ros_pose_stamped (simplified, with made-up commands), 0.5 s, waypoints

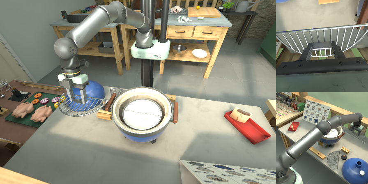R 793 -145 237, 26 0 -97, 0 100 0, 54. Base. Camera 1109 236 644, -70 -21 -68, -25 97 -4
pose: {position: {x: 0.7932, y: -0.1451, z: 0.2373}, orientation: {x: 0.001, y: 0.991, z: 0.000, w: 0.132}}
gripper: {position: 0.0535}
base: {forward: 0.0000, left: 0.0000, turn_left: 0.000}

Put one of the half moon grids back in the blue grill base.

pose: {position: {x: 0.7779, y: 0.0505, z: 0.2540}, orientation: {x: -0.002, y: 0.991, z: 0.000, w: 0.131}}
gripper: {position: 0.0435}
